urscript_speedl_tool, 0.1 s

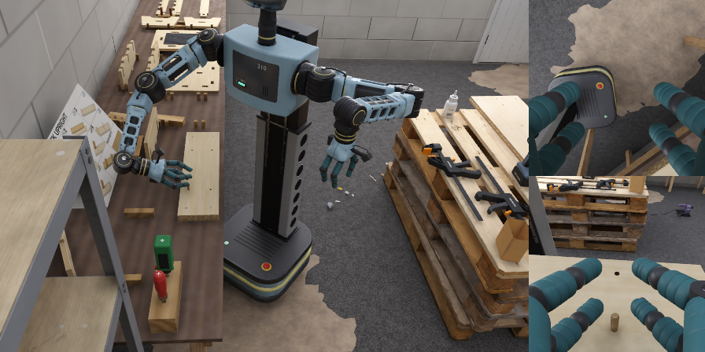R -229 1012 1178, 94 32 9, 11 -5 -99, 22, tips 19 -19 131, 19 19 131, -19 19 131, -19 -19 131. L 255 825 990, 0 100 0, -68 0 -73, 54, tips 19 35 131, 19 -35 131, -19 -35 131, -19 35 131. Base. Camera 1105, 3 65 76, 100 -5 0

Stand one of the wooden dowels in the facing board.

speedl(in_tool([0.004, 0.005, -0.011, 0.45, -0.41, -0.42]), a=5) # right
rq_move(207) # right
set_thumb([0.000, 0.000, 0.000]) # right
set_index([0.000, 0.000, 0.000]) # right
set_middle([0.000, 0.000, 0.000]) # right
set_ring([0.000, 0.000, 0.000]) # right
speedl(in_tool([0.004, 0.003, 0.002, 0.00, 0.00, 0.00]), a=5) # left
rq_move(130) # left
set_thumb([0.000, 0.000, 0.000]) # left
set_index([0.000, 0.000, 0.000]) # left
set_middle([0.000, 0.000, 0.000]) # left
set_ring([0.000, 0.000, 0.000]) # left
set_base([0.000, 0.000, 0.00])
